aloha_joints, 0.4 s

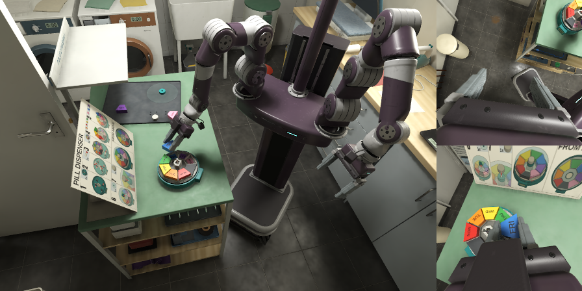R joints 28 0 69 102 -9 -35 3, 416 -354 120, 65 -24 -72, -35 -94 -1, 37. L joints 32 2 -2 136 37 43 82, 350 259 308, 33 -28 -90, -64 -77 1, 94. Torso joints 795. Base. Camera 912 165 1009, -54 -30 -79, -54 84 4
[0.555, 0.031, -0.044, 2.367, 0.649, 0.754, 1.425, 1.00, 0.487, -0.005, 1.203, 1.779, -0.164, -0.607, 0.050, 0.39, 0.795, 0.000, 0.000, 0.000]

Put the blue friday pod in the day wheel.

[0.556, 0.031, -0.043, 2.367, 0.651, 0.756, 1.423, 1.00, 0.343, 0.038, 1.244, 1.737, 0.162, -0.648, -0.015, 0.29, 0.795, 0.000, 0.000, 0.000]
